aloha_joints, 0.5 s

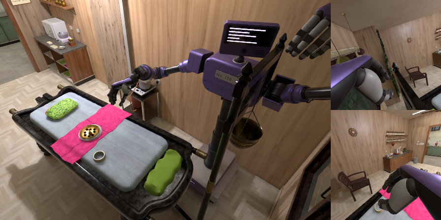R joints 13 59 8 121 33 -79 89, 770 -677 630, 59 27 -76, 51 -85 10, 44, tips 27 47 217, 37 117 219, 7 117 220, -22 118 213, -48 122 191. L joints 144 49 -61 88 -84 106 -125, 502 369 1323, 34 -33 -88, -94 -4 -35, 44, tips 26 -47 217, 37 -117 219, 7 -117 219, -22 -118 213, -48 -122 192. Torso joints 738. Camera 1464 474 1664, -57 -49 -66, -66 75 0
[2.510, 0.858, -1.057, 1.541, -1.464, 1.843, -2.185, 0.26, 0.026, -0.047, 0.217, 0.037, -0.117, 0.219, 0.007, -0.117, 0.219, -0.022, -0.118, 0.213, -0.048, -0.122, 0.192, 0.226, 1.035, 0.134, 2.105, 0.574, -1.385, 1.561, 0.26, 0.027, 0.047, 0.217, 0.037, 0.117, 0.219, 0.007, 0.117, 0.220, -0.022, 0.118, 0.213, -0.048, 0.122, 0.191, 0.738]

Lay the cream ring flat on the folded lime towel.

[2.508, 0.860, -1.057, 1.543, -1.462, 1.843, -2.184, 0.27, 0.026, -0.046, 0.217, 0.037, -0.117, 0.219, 0.007, -0.117, 0.219, -0.022, -0.119, 0.213, -0.048, -0.122, 0.192, 0.379, 0.946, -0.105, 1.875, 0.381, -1.302, 1.531, 0.26, 0.027, 0.047, 0.217, 0.037, 0.117, 0.219, 0.007, 0.117, 0.220, -0.022, 0.118, 0.213, -0.048, 0.121, 0.191, 0.739]
